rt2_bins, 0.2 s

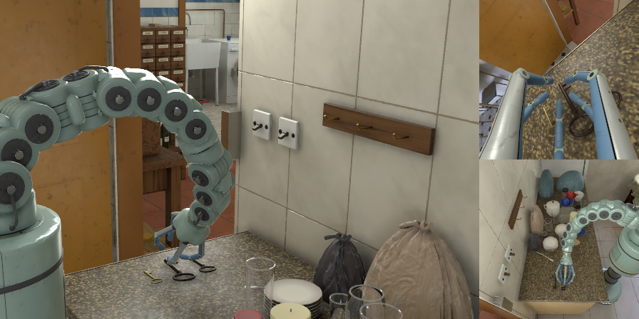R 533 220 958, 6 73 -68, -6 -68 -73, 44, tips 0 -29 191, 27 -9 191, 17 23 191, -17 23 191, -27 -9 191. Camera -254 -1171 1654, 56 78 -27, 82 -58 3

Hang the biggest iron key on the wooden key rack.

0 128 127 119 128 128 128 193 128 128 128 128 128 128 128 128 128 128 128 128 128 128 128
